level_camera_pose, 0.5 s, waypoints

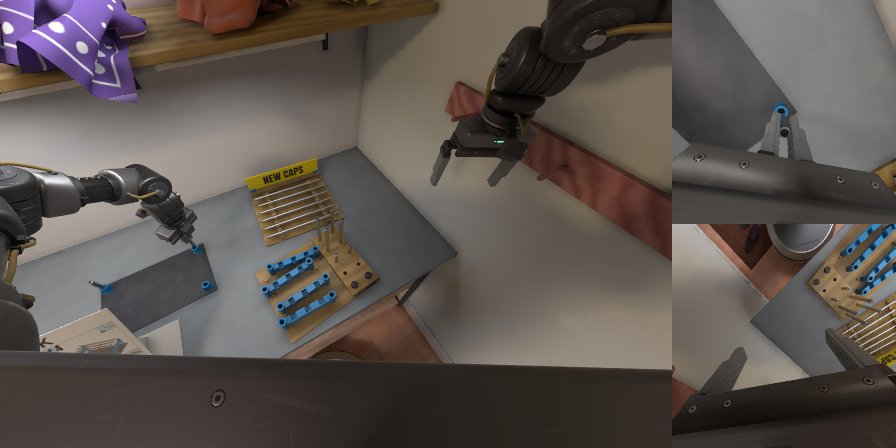R 265 334 345, 0 100 0, -100 0 2, 110. L -520 680 413, -25 97 8, 32 0 95, 11. Base. Head 1 54. Camera 775, 0 82 57, 100 0 0
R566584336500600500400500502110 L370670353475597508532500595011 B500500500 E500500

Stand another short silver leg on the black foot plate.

L369679353475596508531501595000
